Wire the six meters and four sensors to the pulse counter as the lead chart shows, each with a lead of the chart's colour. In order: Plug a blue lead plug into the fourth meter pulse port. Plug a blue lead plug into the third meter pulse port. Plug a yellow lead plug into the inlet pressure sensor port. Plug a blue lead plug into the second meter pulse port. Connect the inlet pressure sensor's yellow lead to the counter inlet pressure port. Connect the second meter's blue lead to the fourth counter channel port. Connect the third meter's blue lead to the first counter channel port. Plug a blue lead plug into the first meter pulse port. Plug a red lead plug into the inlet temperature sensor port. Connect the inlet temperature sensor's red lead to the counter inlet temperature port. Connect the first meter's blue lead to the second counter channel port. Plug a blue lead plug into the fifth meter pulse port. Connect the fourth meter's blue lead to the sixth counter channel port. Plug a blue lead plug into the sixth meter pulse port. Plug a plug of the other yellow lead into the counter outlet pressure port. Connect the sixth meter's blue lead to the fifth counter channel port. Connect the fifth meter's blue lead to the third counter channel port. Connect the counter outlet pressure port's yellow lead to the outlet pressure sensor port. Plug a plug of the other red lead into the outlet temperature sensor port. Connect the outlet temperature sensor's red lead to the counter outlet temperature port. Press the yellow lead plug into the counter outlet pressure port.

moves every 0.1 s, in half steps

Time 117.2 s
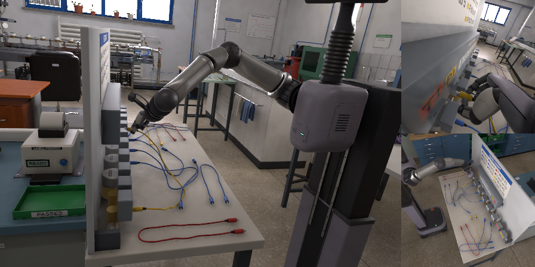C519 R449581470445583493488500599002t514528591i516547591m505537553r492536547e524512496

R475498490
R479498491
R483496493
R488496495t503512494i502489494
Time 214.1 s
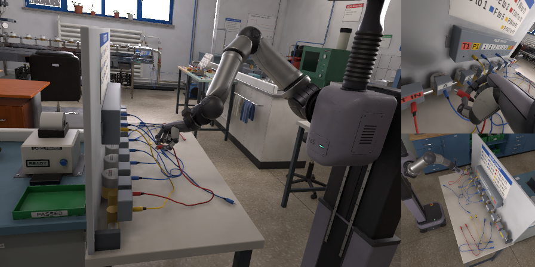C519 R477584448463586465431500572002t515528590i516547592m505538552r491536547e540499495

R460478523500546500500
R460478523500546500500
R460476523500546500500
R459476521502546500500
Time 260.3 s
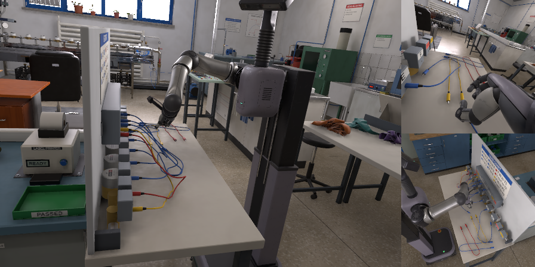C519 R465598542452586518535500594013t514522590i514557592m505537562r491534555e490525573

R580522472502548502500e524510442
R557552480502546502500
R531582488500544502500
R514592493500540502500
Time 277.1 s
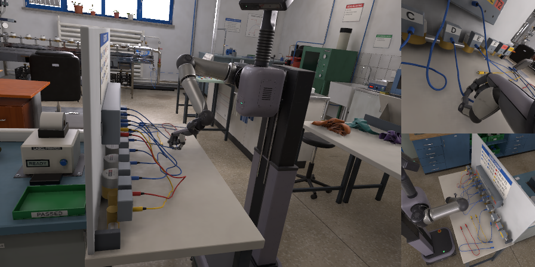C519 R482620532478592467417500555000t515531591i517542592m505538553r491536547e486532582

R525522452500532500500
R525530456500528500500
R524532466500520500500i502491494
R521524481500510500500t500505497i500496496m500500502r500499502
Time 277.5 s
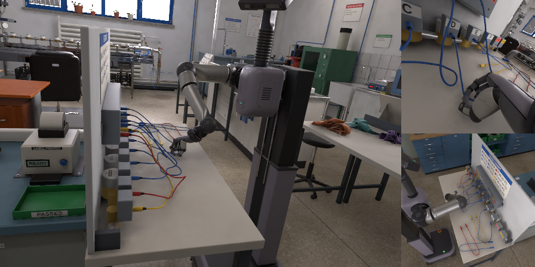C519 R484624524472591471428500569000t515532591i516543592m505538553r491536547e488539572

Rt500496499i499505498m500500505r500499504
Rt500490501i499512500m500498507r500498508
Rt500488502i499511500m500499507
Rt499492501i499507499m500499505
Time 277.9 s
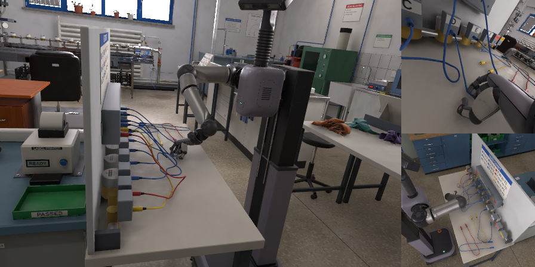C519 R485626523471591471429500571010t515525591i515558593m505536559r491534553e489541570

Rr500500502
hold
Ri500496498
R506498502i500495499
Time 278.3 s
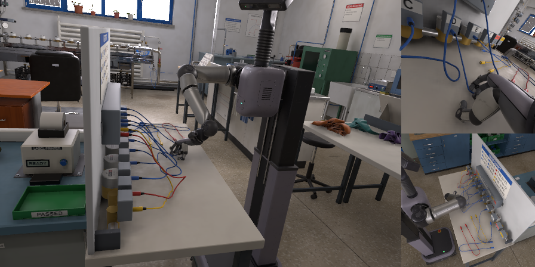C519 R486626523471591471429500570015t514522591i514562591m505536562r491534555e489541570

R506496502i500494499
R506486502i500493499
R506474502
R507454512i500494499
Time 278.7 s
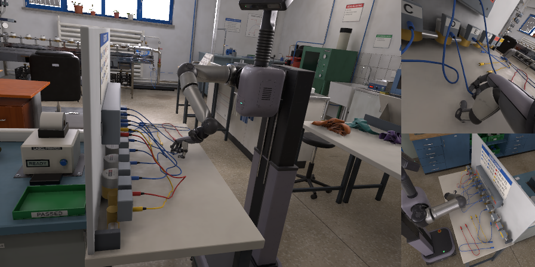C519 R486624523471591471429500570013t514522591i514558591m505536562r491534555e488540571

R506436522i500494499
R504430534e489454543
R505434538i500497499
R504452532
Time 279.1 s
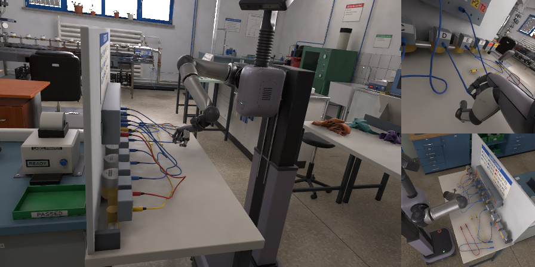C519 R486611529472591471429500570011t514522591i515555591m505536562r491534555e487532577

R504468522i500499499
R505484512
Ri500499499
hold
hold
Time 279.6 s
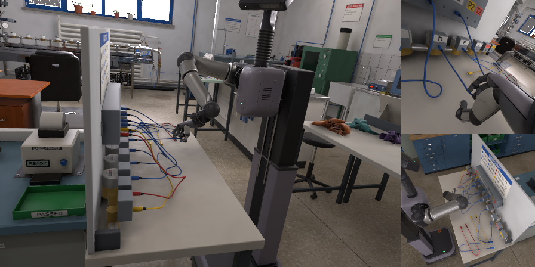C519 R486609531472592471429500570012t514522591i514557591m505536562r491534555e486529581

R498504500502504498500i500498499
R490510501502508498500t500496500i499503499
R484514501504514496500t500493500i499506499
R480514501506518496500t500496500i499505500
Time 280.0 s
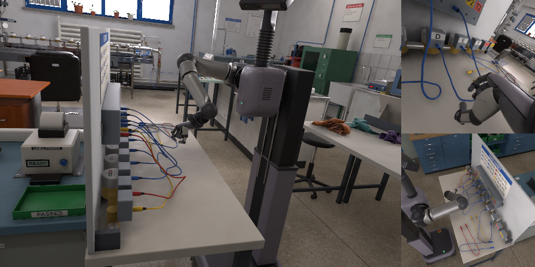C519 R484611531472593474433500574018t514517591i514560591m505536562r491534555e486530581

R478514500508522493500t499491500i498511500
R480512497507526491500t499496500i499504501
R486510497507528489500t499491503i499511506
R492506499505526490500t500489509i500512511
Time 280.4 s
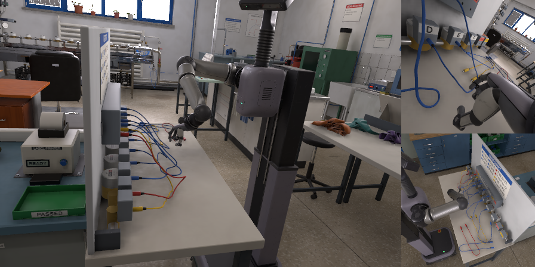C519 R481613531474595483446500584030t513510592i513570595m505536562r491534555e486533579

R496502498505522492500t500488510
R498500500504518494500i500506505
hold
hold
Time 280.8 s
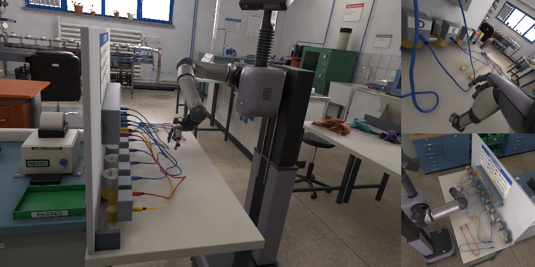C519 R480613532476596487454500589045t513500601i513579602m505536562r491534555e486535578

R502498498
hold
hold
hold
R502488500t500502498i500496496
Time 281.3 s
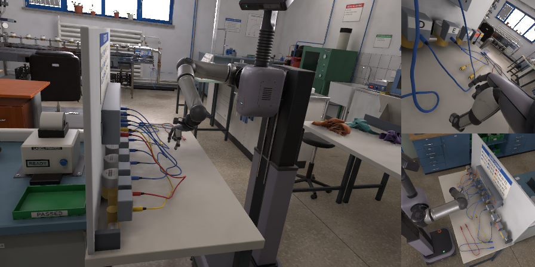C519 R480613531476596487454500589045t513500601i513579602m505536562r491534555e486535578

R500474502t500511490i500488489
R495456512t500512490
R488446527t500511491i501490493
R474460556t501508496i501491498
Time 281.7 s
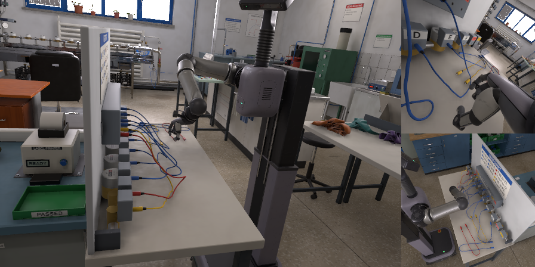C519 R479606534476596487454500589026t513513591i513565591m505536562r491534555e486530581

R462482583t501507499i501495500
R451502604502502500500t501504500i501495500e491488599
R448508614502506502500i500496500e495494607
R448512616500512504500i500496500
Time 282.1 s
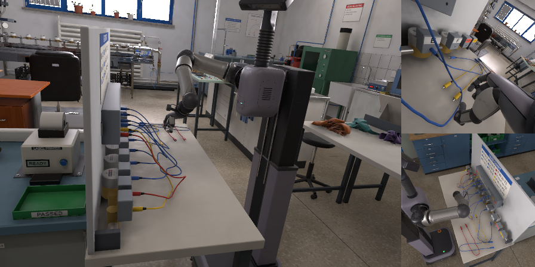C519 R470605553475596488456500590017t514518591i514559591m505536562r491534555e484527598

R448512616498518506500t500501499
R448512614496522506500t500503499
R448512614499524508500t500501500i500499500
R448512614499526508500t500503500i501496499m500500499r500500499
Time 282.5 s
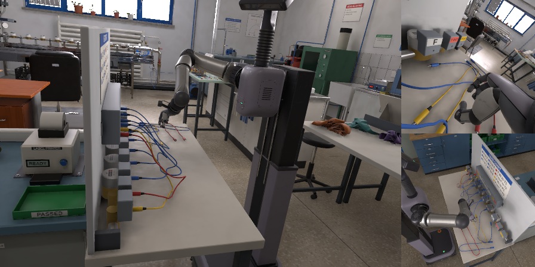C519 R461608571471595489466500594014t514520590i514557591m505536562r491534555e487526615

R448512614499528508500t500500501i500499500m500501500r500499500
R448512614499528508500t500504499i500497499r500500499e527514576
R448512614499526510500t500501500i499502501m500500501r500500501e529516572
R448512614501526510500e528516562
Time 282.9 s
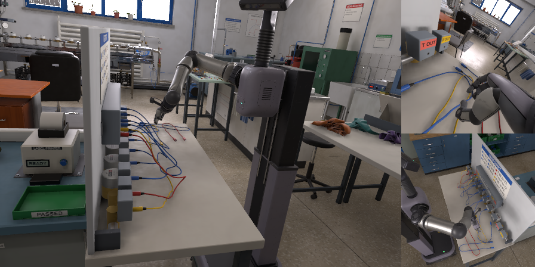C519 R450610595464593494485500599011t514522590i514555591m505537562r491534555e491528629

R448512614501526510500e528514554
R448510612501528510500i500501500e525518546
R451512606501526510500e521518537
R462516583501522508500
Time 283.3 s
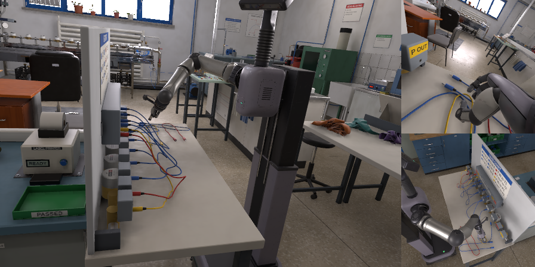C519 R440613615458591501501500600013t514522590i514557592m505536562r491534556e496531638

R474518558500516506500
R486520529
R495518512
R500512502
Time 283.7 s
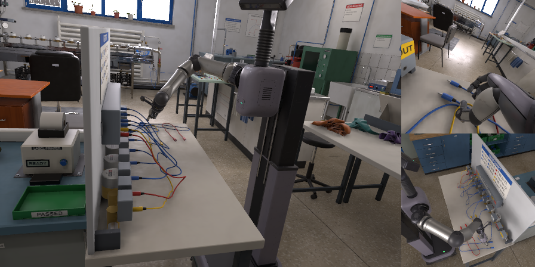C519 R438616620457590503506500600013t514522590i514557592m505536562r491534556e496533639

hold
hold
hold
R500496506500494502500
R499492518500488506500
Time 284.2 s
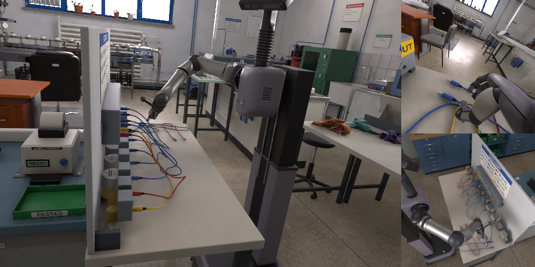C519 R438617621456590503505500600013t514522590i514557592m505536562r491534556e496533639

R499486540501478510500
R498482556499472512500
R500492554499470512500
R501504540499474512500
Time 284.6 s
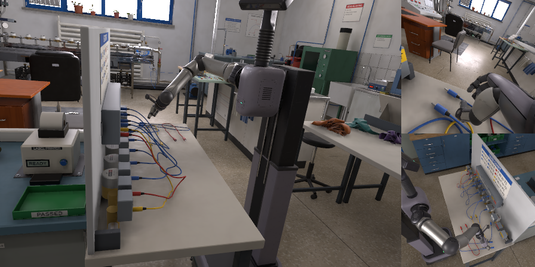C519 R437615628451587496492500600013t514522590i514557592m505536562r491534556e505534649

R501512520499482508500
R501514508
hold
hold
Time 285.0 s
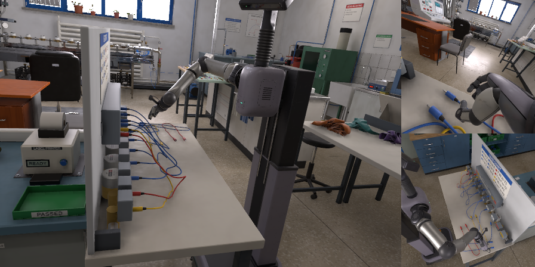C519 R437617632448585490482500598013t514522590i514557592m505536562r491534556e508535652

hold
hold
R490508499500498500500
R480518497500496500500
R470528498
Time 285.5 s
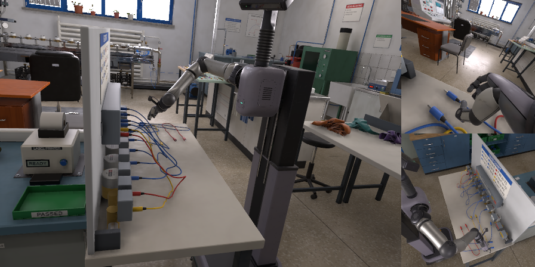C519 R435619632448585490481500598013t514522590i514557592m505536562r491534556e507535650

R466532498500496500500
R470532500
R478530500t501504500i501496500
R490522499t501505500i501495500
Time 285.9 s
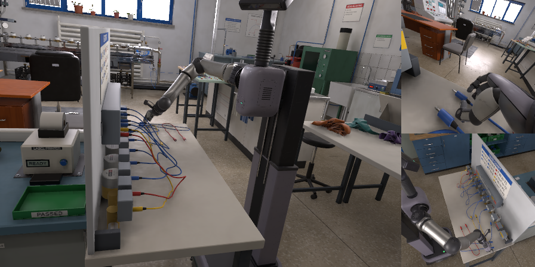C519 R429625632449585489480500598012t514522591i515556592m505536562r491534556e501537645

R496516498
Ri500495500
Ri500495500
Rt500501500i500495500
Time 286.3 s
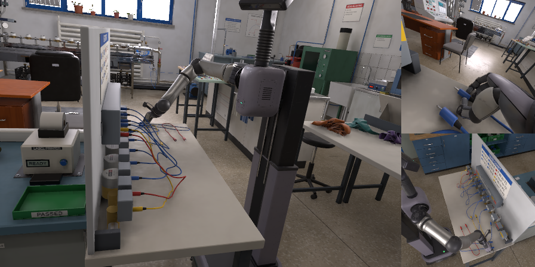C519 R429627632449585489479500598004t515527591i515550592m505536562r491534556e500538644

Rt500499500i500499500
Rt500504497i501495496m500500499r500500499
Rt501511494i502489493m500500497r500500497
R502494498t502516491i503486490
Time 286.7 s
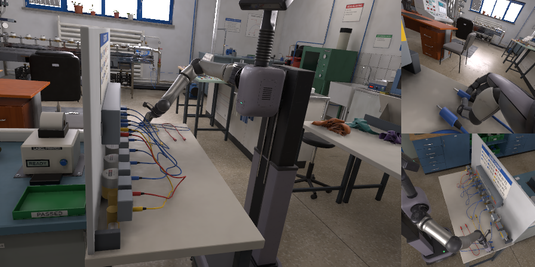C519 R429627632449585489479500598002t515527589i516548591m505536561r491534555e500538644

R502488498t502516492i503485491m500500497
R502476498m500500497r500500498
R502464500r500500498
R502454500m500500497r500500498
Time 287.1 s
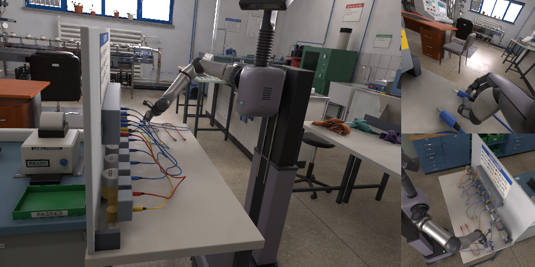C519 R429624632449585489479500598001t514528590i516547591m506536558r491534552e501537645

R502448500r500500498
R502454498
R502462498m500500498r500501498
hold
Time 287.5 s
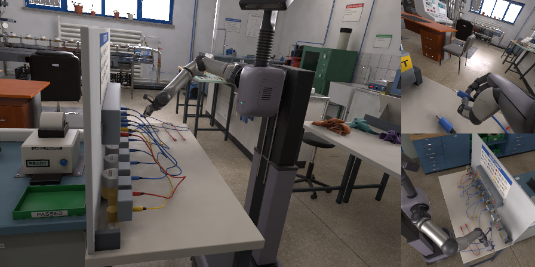C519 R429616632449585489479500598001t514528590i516547591m506536556r491534550e505534648

R500488498
Rm500501498r500501498
hold
hold
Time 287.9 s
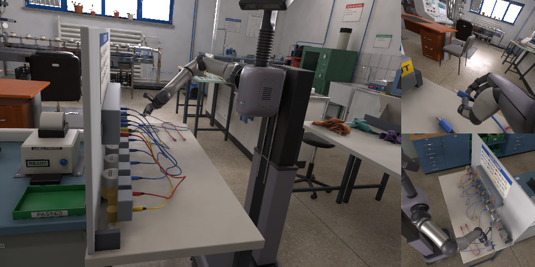C519 R429614632449585489479500598002t514528590i516547591m506537553r491536548e505533649

R503498488
R504498474
R508496439e478498477
R510494407
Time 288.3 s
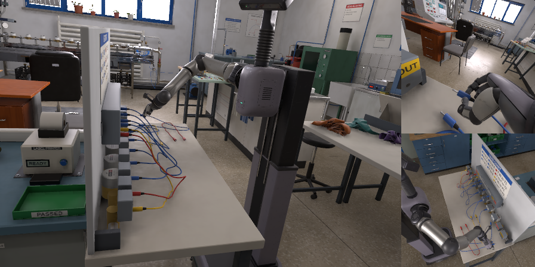C519 R429614628449585489479500598002t514528590i516547591m506537553r491536547e503533647

R512492381502500502500
R515490369
R515490365
R515490365
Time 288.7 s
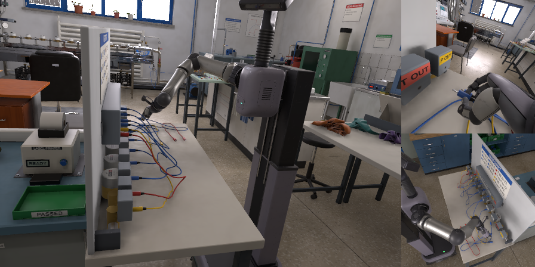C519 R431613606448585490480499598002t514528590i516547591m506537553r491536547e494531634

R515492367
R515492373
R509494395e473508426
R501494422e482510445
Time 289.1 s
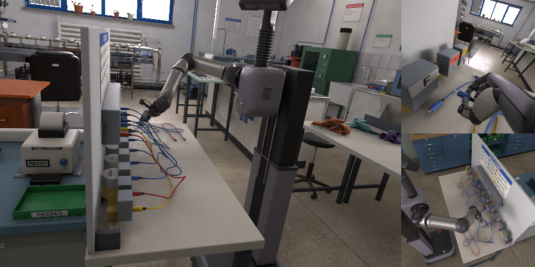C519 R433612583448585490480499598002t514528590i516547591m506537553r491536547e487532618

R493496454
R488496477
hold
R496496496
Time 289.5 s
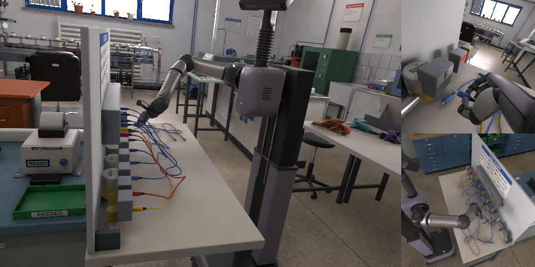C519 R432611577448585490480499598002t514528590i516547591m506537553r491536547e485533613

hold
hold
hold
R492496497
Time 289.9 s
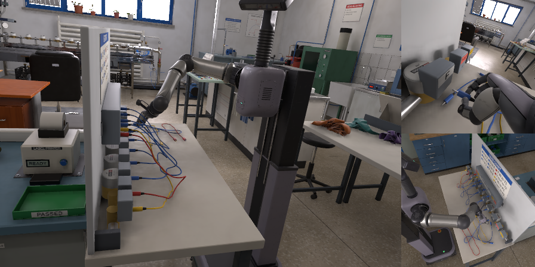C519 R431611577448585490479499598002t514528590i516547591m506537553r491536547e485533613

R484496495498502500500
R479496493
R481496493
R481498493
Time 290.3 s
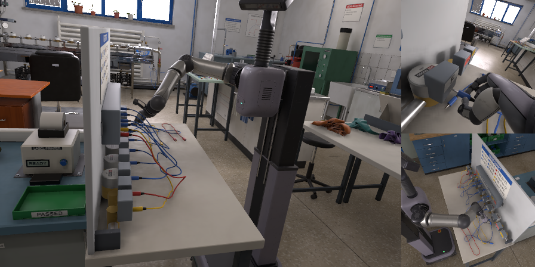C519 R428611577448585489480500598002t514528590i516547591m506537553r491536547e485533612

R483498493
R490498495
hold
Ri503484489
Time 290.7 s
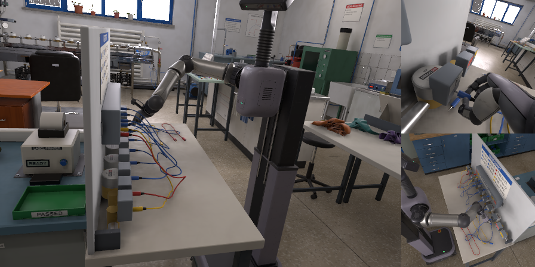C519 R426611576448585489480500598002t513528590i516547591m506537553r491536547e485534611

hold
hold
R494498494t504518489i504482487
R489498491t505521486i505480484
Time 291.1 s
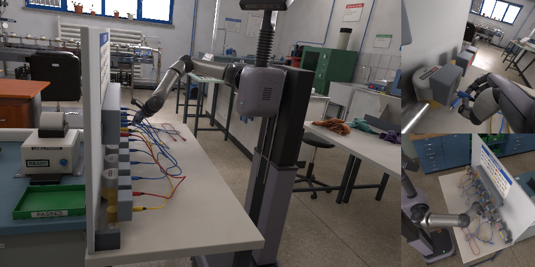C519 R426611576448585489480500598002t513528590i516547591m506537553r491536547e484534611

R487498491t505522486i505479483
R485498491t505523485i505478482
R481498489
R479498487
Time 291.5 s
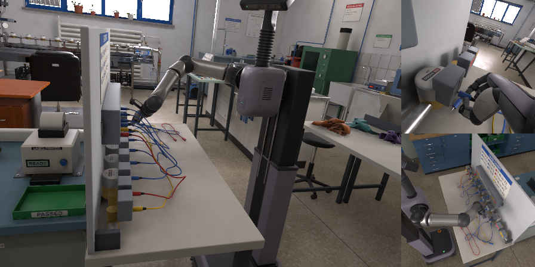C519 R425611576448585490481500598001t512529589i515548592m506537553r491536547e484534609

R479498487
R479498489
hold
hold
